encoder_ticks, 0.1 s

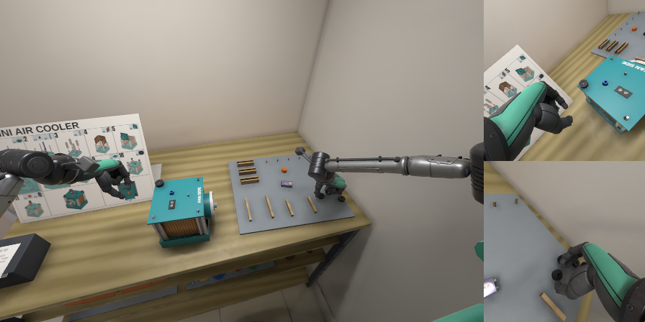R joints 76 59 -110 89 46 -76 126, 460 -429 42, 0 0 -100, 21 -98 0, 37, tips 15 21 124, 24 73 125, 6 73 125, -10 40 66, -22 39 59. L joints 24 42 -17 105 54 -75 8, 502 222 188, -8 -14 -99, -94 34 3, 7, tips 15 -31 125, 16 -62 125, 6 -43 74, -10 -40 66, -22 -39 59. Torso joints 372. Base. Head -14 41. Camera 92 -20 616, 72 -18 -68, -23 -97 1
2911,2719,797,3057,2575,1188,3485,37,15,21,124,24,73,125,6,73,125,-10,40,66,-22,39,59,2326,2522,1850,3237,2661,1195,2138,7,15,-31,125,16,-62,125,6,-43,74,-10,-40,66,-22,-39,59,372,0,0,2048,1894,2517

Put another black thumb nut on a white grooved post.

2898,2707,798,3038,2574,1196,3493,37,15,20,125,24,72,126,6,73,125,-10,40,65,-21,39,59,2326,2522,1850,3237,2661,1195,2138,6,15,-32,124,15,-62,125,6,-44,74,-10,-40,66,-21,-39,59,372,0,0,2048,1895,2517
